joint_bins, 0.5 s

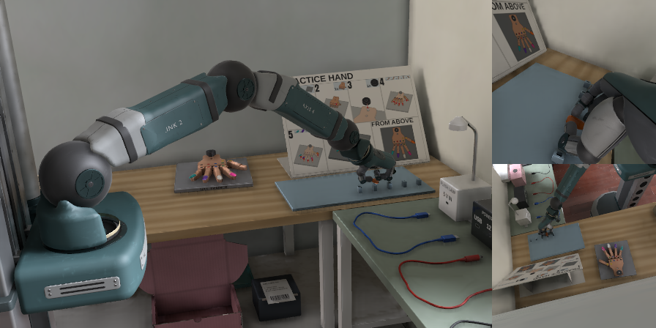R joints -29 68 56 9 39, 746 418 29, 4 46 -89, 100 -2 4, 4, tips 18 33 106, 18 59 108, 6 43 70. Torso joints 568. Base. Camera 190 -939 591, 15 93 -32, 98 -18 -6

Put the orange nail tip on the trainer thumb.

125 111 148 125 129 6 128 128 128 128 128 128 128 128 128 128 128 128 128
